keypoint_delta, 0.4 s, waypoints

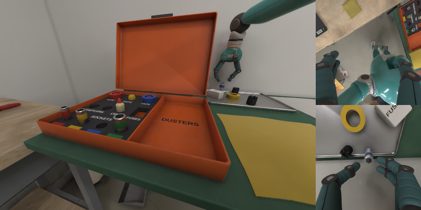R 357 89 578, 6 98 19, -96 1 27, 36, tips 0 -27 145, 12 26 147, -12 26 147. L -295 -281 -119, 0 100 0, 73 0 68, 126, tips 0 75 145, 12 -74 147, -12 -74 147. Base. Head -43 23. Camera 1071, 0 39 92, 100 0 0

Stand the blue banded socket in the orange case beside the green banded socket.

R499526496505501499496501502t500500500i500500500m500499500 L500500500 B500500500
